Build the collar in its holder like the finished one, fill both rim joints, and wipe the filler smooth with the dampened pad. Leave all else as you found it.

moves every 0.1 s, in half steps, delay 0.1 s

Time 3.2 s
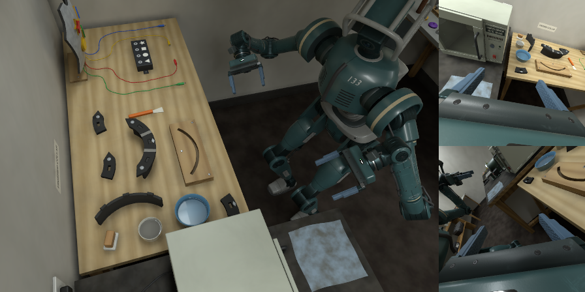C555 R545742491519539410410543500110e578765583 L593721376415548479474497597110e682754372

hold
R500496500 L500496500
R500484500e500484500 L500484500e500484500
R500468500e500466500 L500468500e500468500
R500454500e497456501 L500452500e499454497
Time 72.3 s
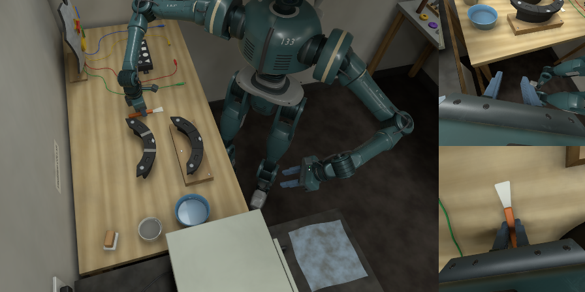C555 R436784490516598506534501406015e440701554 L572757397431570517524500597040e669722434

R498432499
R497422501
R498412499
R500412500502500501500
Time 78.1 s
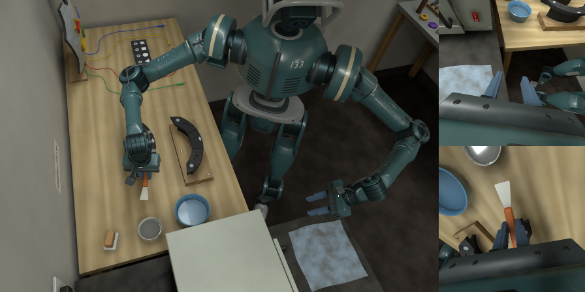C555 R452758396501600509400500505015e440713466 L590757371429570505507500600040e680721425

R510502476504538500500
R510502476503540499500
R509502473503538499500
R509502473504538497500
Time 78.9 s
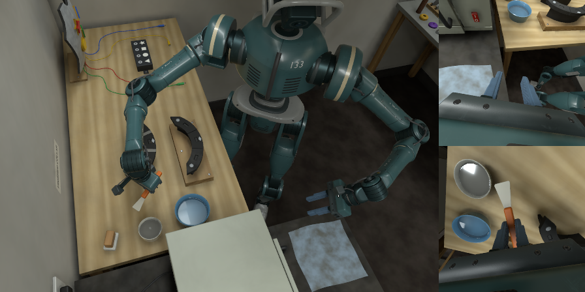C555 R456759385509599512419500559015e448714453 L590757371429570505507500600040e680721425

R510502471504538497500
R511502472502538496500
R511502474502538496500
R511502474502538496500
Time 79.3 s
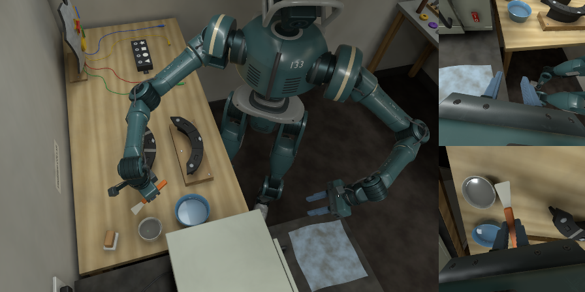C555 R459759379516598511441500581015e452714447 L590757371429570505507500600040e680721425

R511502472502538496500
R510500471502538496500
R510500471502538496500
R509502473502538496500
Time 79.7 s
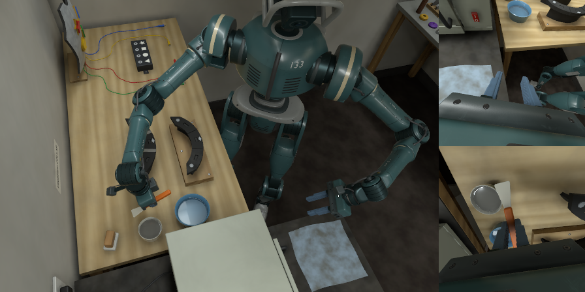C555 R461760373521597508467500594015e456714442 L590757371429570505507500600040e680721425

R510502471500538496500
R510502471500538496500
R510500471500538496500
R510500471500540496500
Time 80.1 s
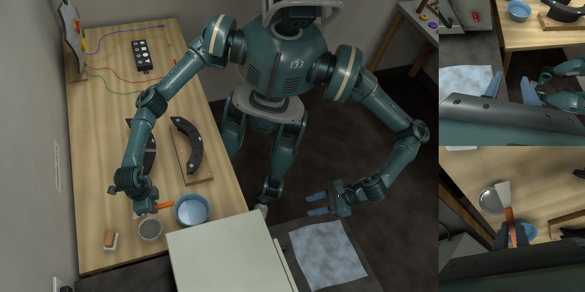C555 R463760367525597503491499600015e458714440 L590757371429570505507500600040e680721425

R510500471498540495500
R508502470498538495500
R508502470498538495500
R511500470498538495500
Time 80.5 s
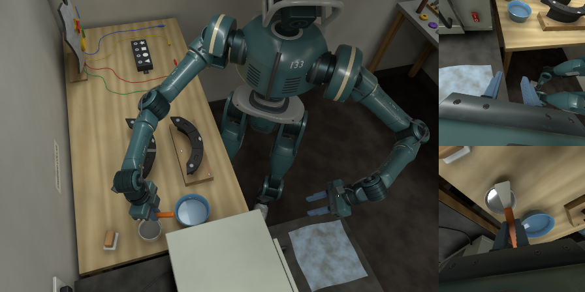C555 R465760360529596494523500597015e461714438 L590757371429570505507500600040e680721425

R510502471498538495500
R508502470497538496500
R508502470497538496500
R508500470497536496500
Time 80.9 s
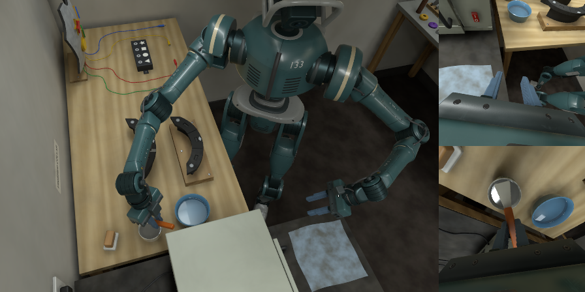C555 R466761355529595485547500588015e462715437 L590757371429570505507500600040e680721425

R507502472498536495500
R506500474498532495500
R503500484499520497500
hold
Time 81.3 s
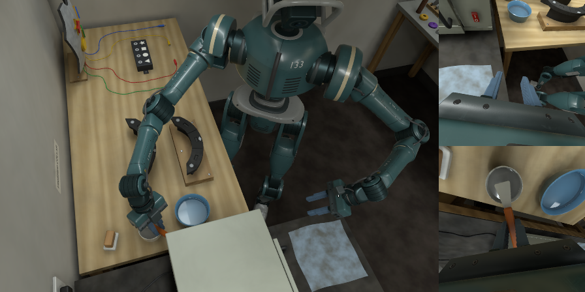C555 R468761349527594477567498574015e464716435 L590757371429570505507500600040e680721425

hold
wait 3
R501500503
hold
hold
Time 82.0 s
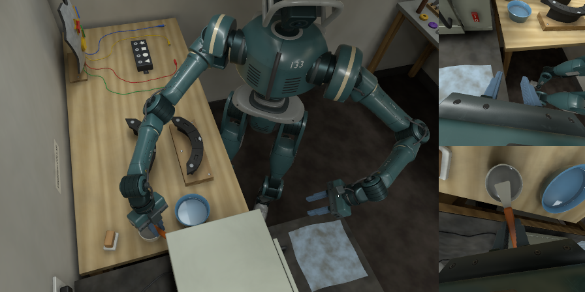C555 R468761349527594477568499574015e464716436 L590757371429570505507500600040e680721425

hold
R498524499500502500500
R498546499501502498500
R499550497502502496500
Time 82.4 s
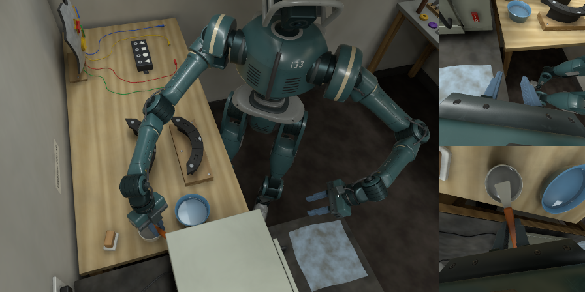C555 R467762349527594477568499573015e464716436 L590757371429570505507500600040e680721425

R499536497
R501520498498502499500
R500508500
hold
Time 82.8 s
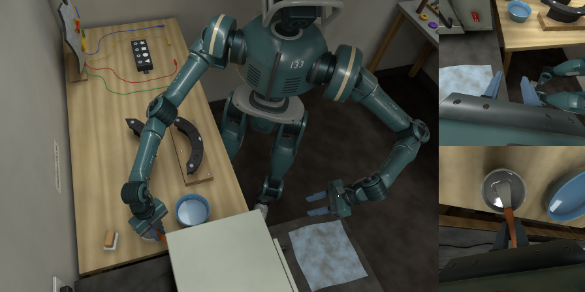C555 R468771349528593477569497572015e467719435 L590757371429570505507500600040e680721425

hold
R500502500
R500500500502500501500
R503488499504500502500
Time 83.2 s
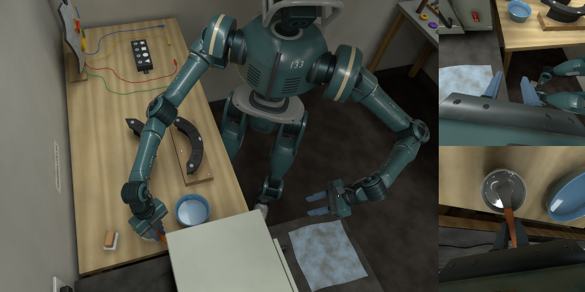C555 R467771349528593477569497572015e467718435 L590757371429570505507500600040e680721425

R504472497504500504500
R504454496505500507500
R504436496505500507500
R504422497504500504500
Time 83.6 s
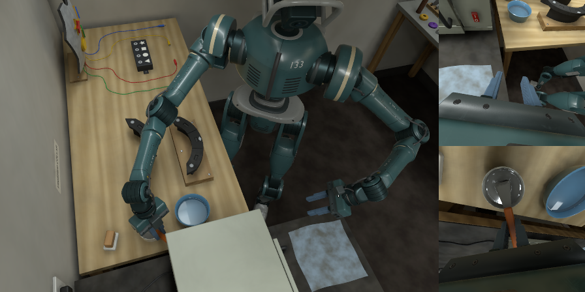C555 R468764348524595480569497572015e467714433 L590757371429570505507500600040e680721425

R500418500
R497428501
R499450502
R500474500
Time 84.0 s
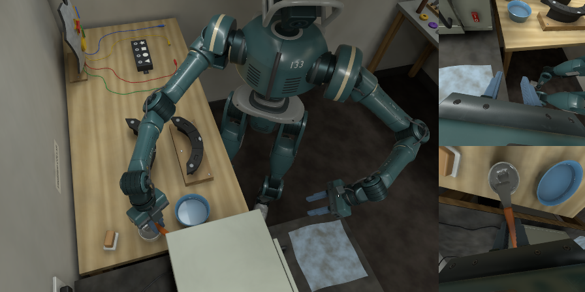C555 R468750348523595481569497572015e465709432 L590757371429570505507500600040e680721425

hold
R500500500
hold
hold
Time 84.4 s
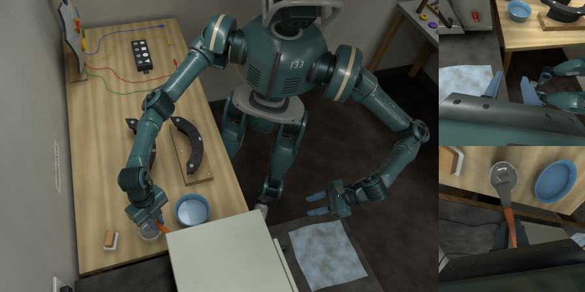C555 R468746348523595481569497572015e465707431 L590757371429570505507500600040e680721425

hold
hold
hold
hold
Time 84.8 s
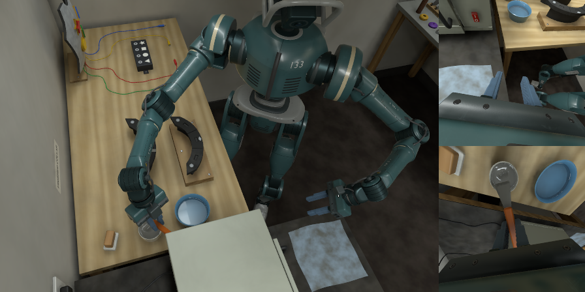C555 R468746348523595481569497572015e465707431 L590757371429570505507500600040e680721425

hold
B497499500
B487495500
B473489499
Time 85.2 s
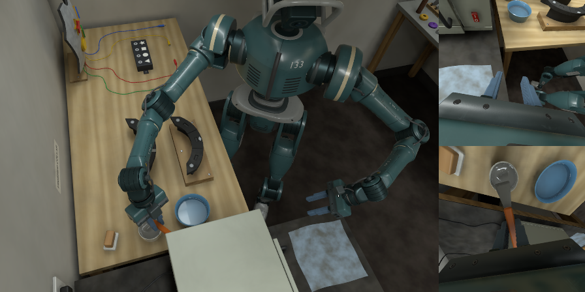C555 R468747349523595482569497572015e465707433 L590757372429570505507500600040e680721427

B460483499
B453480499
B453480499
B459483499
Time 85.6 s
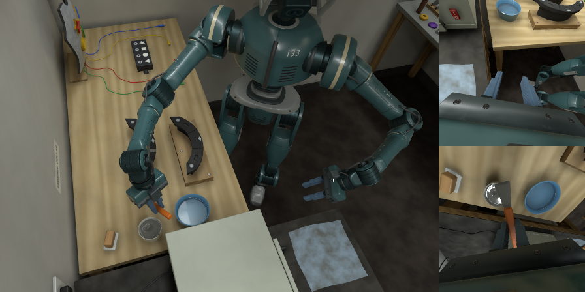C555 R467746365523595481569497572015e464707448 L589757388429570505507500600040e678722441

B471488500
B487495500
R500504496502500501500
hold
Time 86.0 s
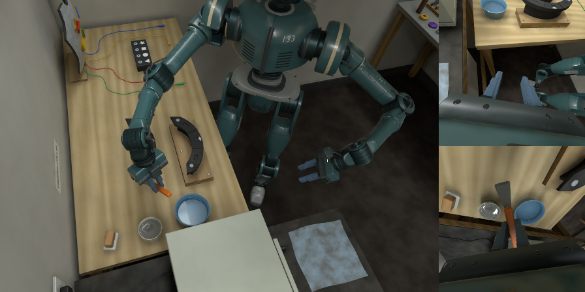C555 R465746379523595481570497572015e462707462 L587757402429570505507501600040e677721455

hold
R501496503
hold
hold
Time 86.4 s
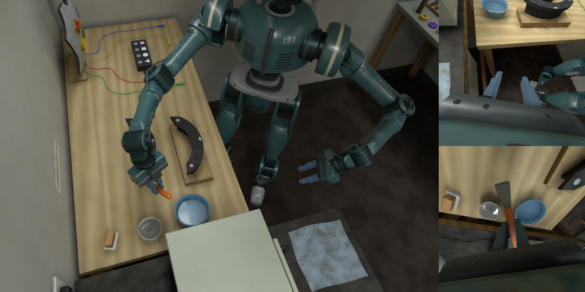C555 R465746378523596481570497572015e463707461 L587757401429570505507500600040e677721454

hold
hold
R521502526500492500500
R541506552502482501500
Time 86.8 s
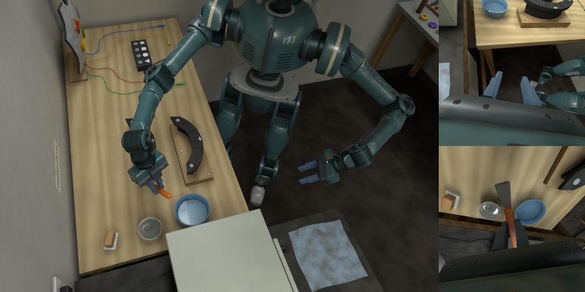C555 R465746378523596482570497572015e463707461 L587757401429570505507500600040e677721454

R555508574502474501500
R564508583502470501500
R568510587503468504500
R568510589504468502500
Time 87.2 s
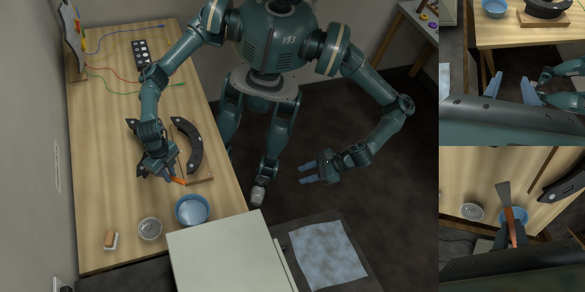C555 R478748394524596487554498584015e454717473 L587757401429570505507500600040e677722454

R568508589502468501500
R568508589502468501500
R566508584503470504500
R561508579504472502500
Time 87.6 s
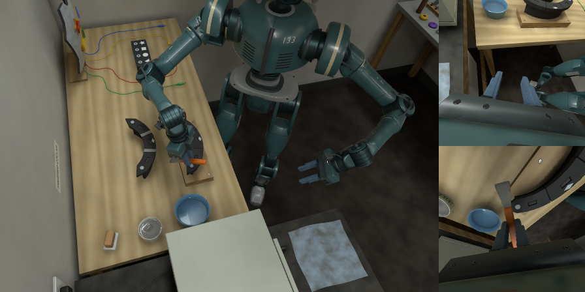C555 R492750412524597493533498594015e451723481 L587757401429570505507500600040e677722454

R554508571502474501500e486500520
R549506564502476501500e486496515
R538504550500482500500
R528504538500486500500
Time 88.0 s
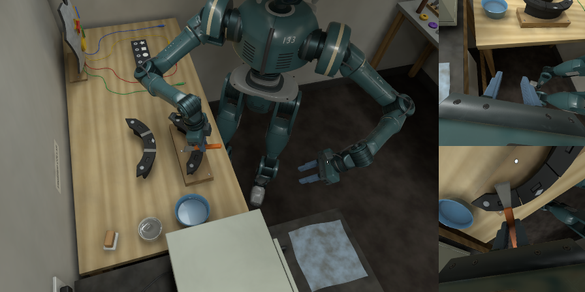C555 R502751425523597498518498598015e449723484 L587757401429570505507500600040e677722454

R514502520
hold
hold
hold
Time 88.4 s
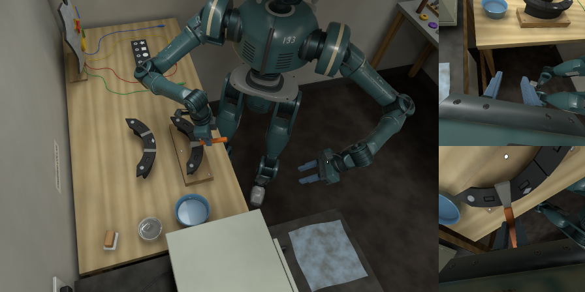C555 R506752430523597499512498599015e449724485 L587757401429570505507500600040e677722454

hold
hold
R502500496
hold
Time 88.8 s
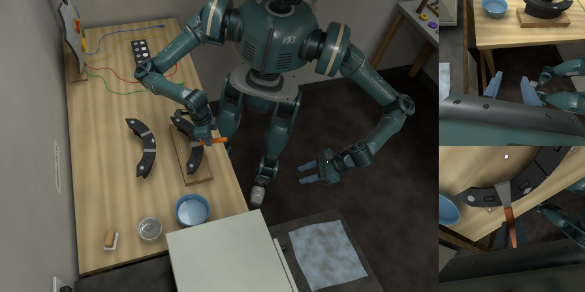C555 R506752430523597499512498599015e449724485 L587757401429570505507500600040e677722454

hold
R500498500
hold
R500502500
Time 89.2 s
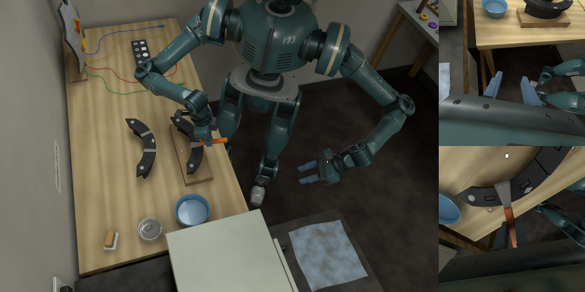C555 R506752430523597499512498599015e449724485 L587757401429570505507500600040e677722454

R500512500502500501500
R498520499504500500500
R501522498
R503520499
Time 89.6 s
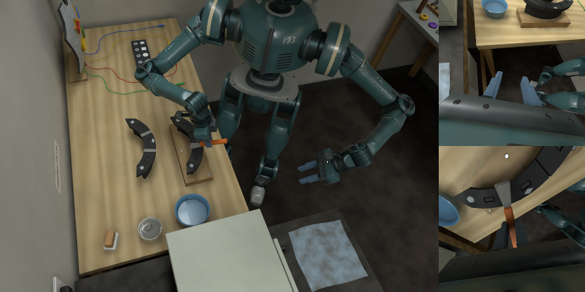C555 R506754430523597501512496599015e450725485 L587757401429570505507500600040e677722454

R512512499
R520504501
R527502500501500498500
R529502501
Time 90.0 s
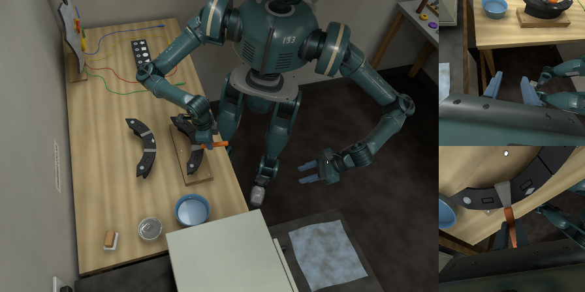C555 R508756430522598501512496599015e451726484 L587757401429570505507500600040e677722454

R529502501
R528504503
R528504503
R529504501
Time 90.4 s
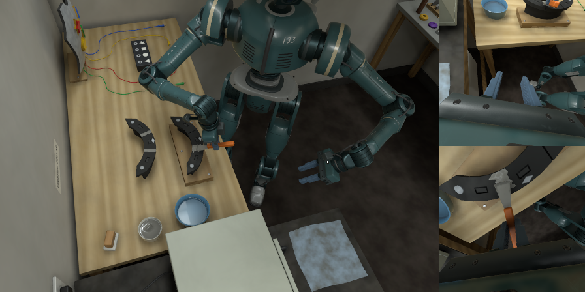C555 R513756430522598501512496599015e454727481 L587757401429570505507500600040e677722454

R529502501
R525500503
R509490509501496498500
R491480518501492498500
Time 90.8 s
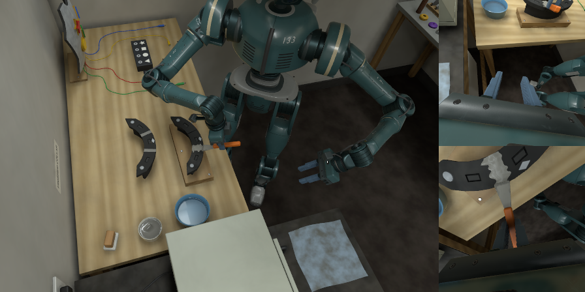C555 R519756430522597501512496599015e456728479 L587757401429570505507500600040e677722454

R469480536501484498500
R450492556500476500500e445470549
R441498565500472500500e437464560
R443500566501474498500
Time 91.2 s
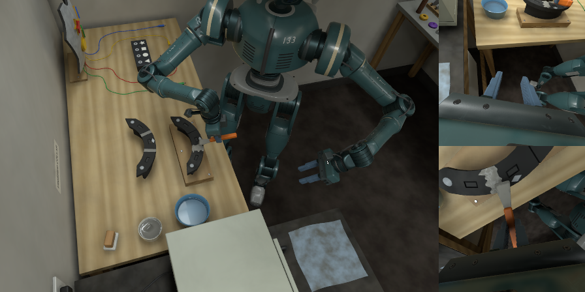C555 R511753439523597505498496600015e447722487 L587757401429570505507500600040e677721454

R450502560503476499500
R458506549502478501500
R472514529502486501500
R489522513
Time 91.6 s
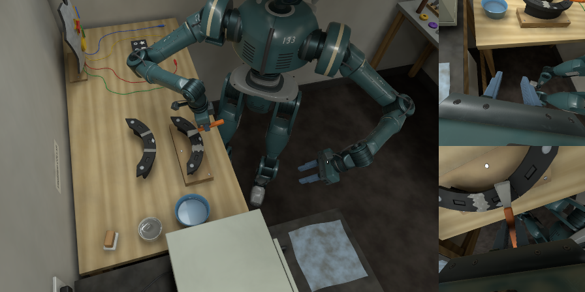C555 R502754451522597509481495598015e440720499 L587757401429570505507500600040e677722454

R505516507
R517508511
R522504513
R524502514
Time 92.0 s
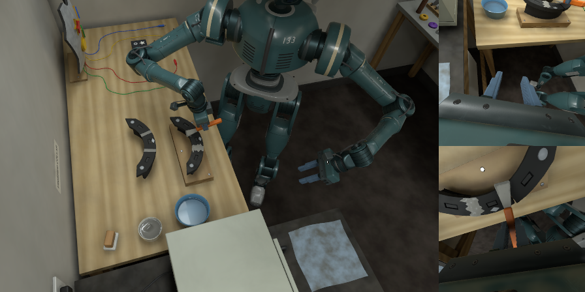C555 R502756452521597509480495598015e440720499 L587757401429570505507500600040e677722454

R526504515
R525504517
R525504517
R523504516
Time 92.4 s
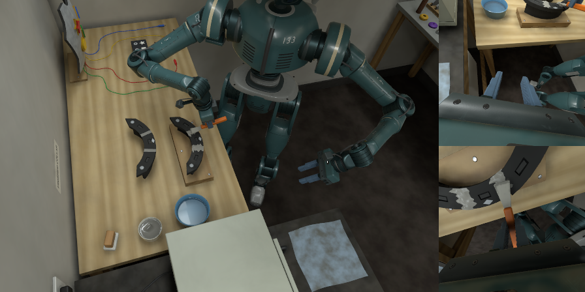C555 R507757455520597509480495598015e442722497 L587757401429570505507500600040e677722454

R524504514
R522500513
R515484501
R503466481501504498500
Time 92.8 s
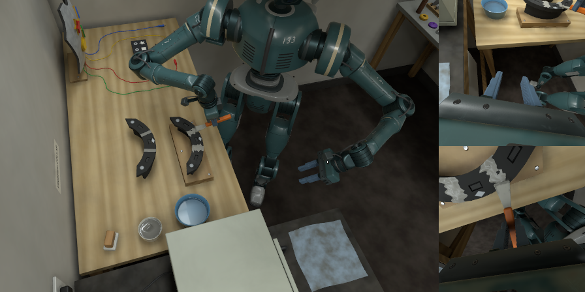C555 R512756458521597510480495598015e443723495 L587757401429570505507500600040e677722454

R490456453500508500500
R485460435500508500500e499460462
R486468437500508500500e500460464
R489478454e503476475
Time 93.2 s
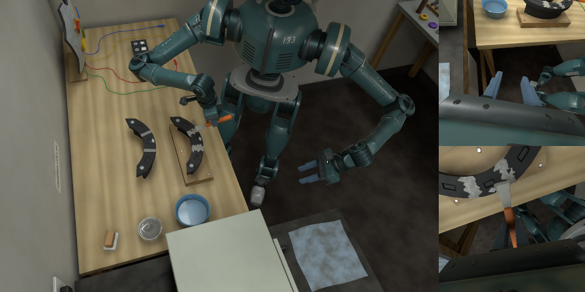C555 R510748448522597509485494599015e443717488 L587757401429570505507500600040e677721454

R495490478498504499500
R497496492
hold
hold
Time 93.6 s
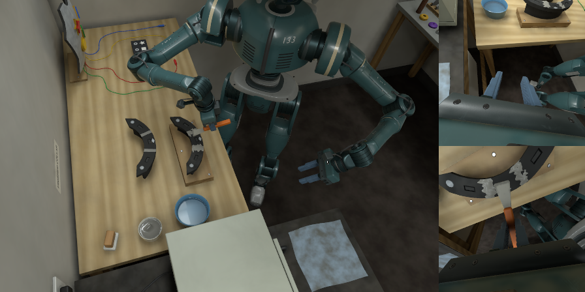C555 R509746443523597507488495599015e444716487 L587757401429570505507500600040e677721454

hold
hold
hold
R501502503
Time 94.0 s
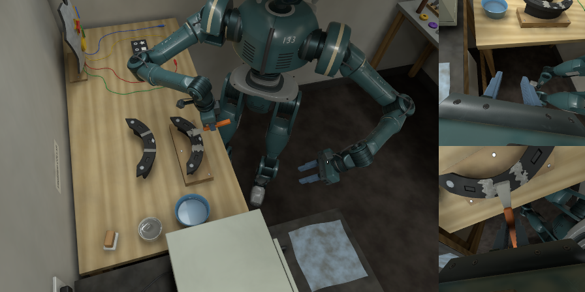C555 R509746443523597507488495599015e444716487 L587757401429570505507500600040e677721454

hold
R500500500
hold
hold
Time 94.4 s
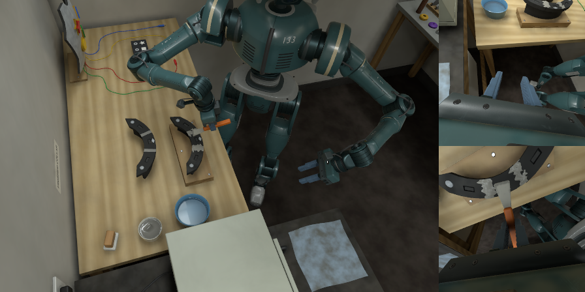C555 R509746444523597507488495599015e444716487 L587757401429570505507500600040e677721454

R481504497501484503500
R461510494500468504500
R453512492500462504500e484474510
R453510492498462504500e481468511
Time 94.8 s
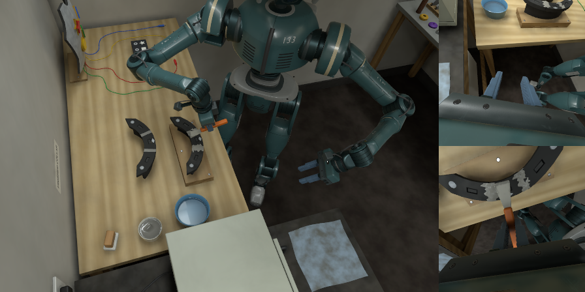C555 R503747443520597511473495596015e442713488 L587757401429570505507500600040e677721454

R454508493498462504500
R455508496498462504500
R455508496498462504500
R456508498498462504500
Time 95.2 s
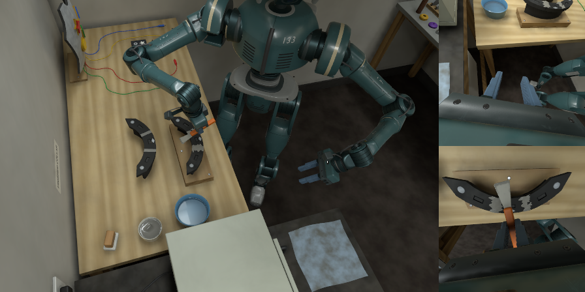C555 R494749442514598515447495585015e440710490 L587757401429570505507500600040e677722454

R458506499498462504500
R458506499498462504500e488476510
R458506499498462504500e488474510
R460506500496462503500e488480514
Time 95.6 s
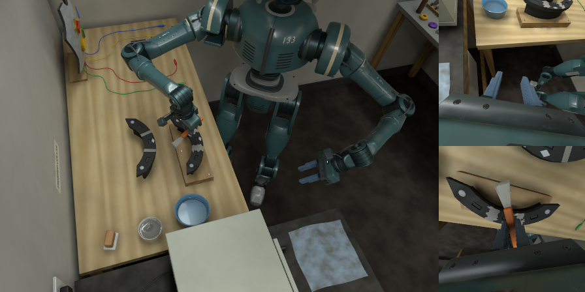C555 R486750442509598517428494570015e438708492 L587757401429570505507500600040e677722454

R461506503496462503500e488488519
R461504503496462503500e491494518
R462504504497462501500
R463504506497462501500
